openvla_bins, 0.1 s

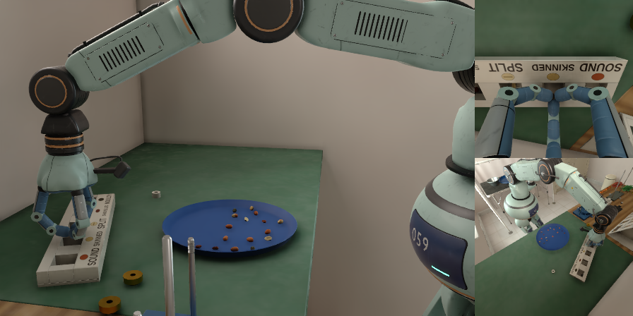R -285 134 790, -2 97 24, -33 22 -92, 4, tips 0 -11 132, 9 5 132, -8 4 132. Base. Camera 363, 0 -97 -25

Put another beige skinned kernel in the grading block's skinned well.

128 129 128 128 128 128 0 128 128 128 129 128 129 128 128 128 128 128 128
